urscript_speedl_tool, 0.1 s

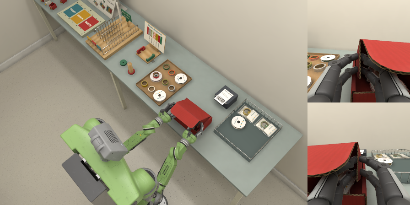R 152 1667 834, 64 0 77, 77 6 -64, 0, tips 18 -6 146, 18 7 145, -18 7 145, -18 -6 146. L 13 1668 976, 76 0 65, 64 -6 -76, 0, tips 19 7 147, 18 -6 146, -18 -7 145, -18 6 146. Base. Camera 1789, -8 85 52, 100 9 0

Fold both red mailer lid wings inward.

speedl(in_tool([0.000, 0.000, 0.000, 0.00, 0.00, 0.00]), a=5) # right
rq_move(255) # right
set_thumb([0.000, 0.000, 0.000]) # right
set_index([0.000, 0.000, 0.000]) # right
set_middle([0.000, 0.000, 0.000]) # right
set_ring([0.000, 0.000, 0.000]) # right
speedl(in_tool([-0.003, 0.002, -0.003, -0.04, 0.02, 0.00]), a=5) # left
rq_move(254) # left
set_thumb([0.000, 0.000, 0.000]) # left
set_index([0.000, 0.000, 0.000]) # left
set_middle([0.000, 0.000, 0.000]) # left
set_ring([0.000, 0.000, 0.000]) # left
set_base([0.000, 0.000, 0.00])
